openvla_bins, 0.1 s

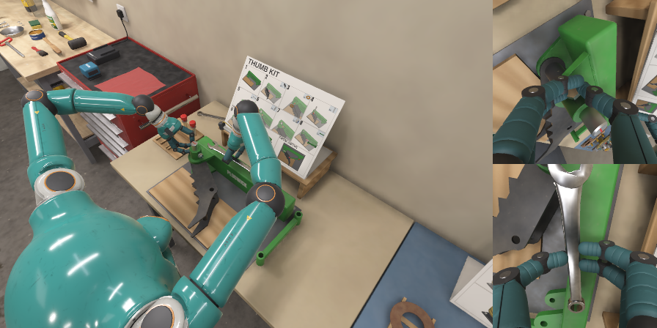R -51 -23 1009, -22 56 80, 53 -62 58, 11, tips 0 -16 130, 12 12 131, -12 12 131. L -219 -69 1082, 56 56 61, 79 -59 -19, 0, tips 0 11 145, 12 3 142, -12 -15 146. Base. Camera 900, 0 -66 -75

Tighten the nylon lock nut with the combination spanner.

127 125 123 133 119 144 0 128 128 128 128 127 128 128 127 128 128 128 128 127 128 128 0 128 128 128 128 128 128 128 128 128 128 128 128
